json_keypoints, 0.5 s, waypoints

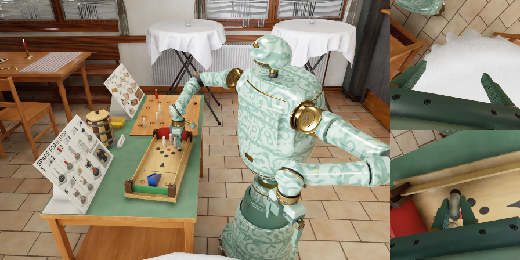R 347 -362 66, 1 0 -100, 59 81 0, 21. L 337 422 199, 0 0 -100, 0 100 0, 110. Base. Camera 868 882 942, -38 -77 -51, -89 45 -2
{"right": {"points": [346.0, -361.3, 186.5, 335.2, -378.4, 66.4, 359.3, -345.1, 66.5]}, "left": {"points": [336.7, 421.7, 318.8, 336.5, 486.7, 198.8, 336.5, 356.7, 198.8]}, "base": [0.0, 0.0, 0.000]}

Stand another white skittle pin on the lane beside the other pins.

{"right": {"points": [346.1, -361.2, 171.2, 341.7, -369.4, 51.1, 353.5, -353.1, 51.2]}, "left": {"points": [336.7, 421.8, 318.7, 336.6, 486.8, 198.7, 336.6, 356.8, 198.7]}, "base": [0.1, 0.6, 0.000]}
